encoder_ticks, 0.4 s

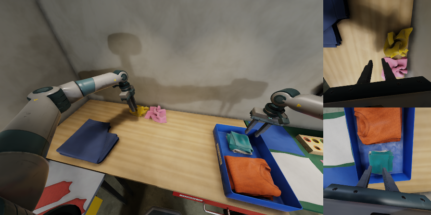R joints 93 62 -103 94 -89 79 -131, 606 -449 148, 1 1 -100, 28 96 1, 40. L joints 82 43 -86 74 -87 82 -60, 712 318 141, 0 -17 -99, 100 0 0, 34. Torso joints 746. Base. Camera 140 13 679, 75 13 -65, 16 -99 0
3109,2748,880,3121,1033,2952,553,40,2984,2539,1070,2892,1062,2980,1367,34,746,0,0,2048

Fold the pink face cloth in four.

3117,2680,901,3154,1047,2967,794,37,2977,2514,1060,2882,1037,2967,1365,34,745,0,0,2048
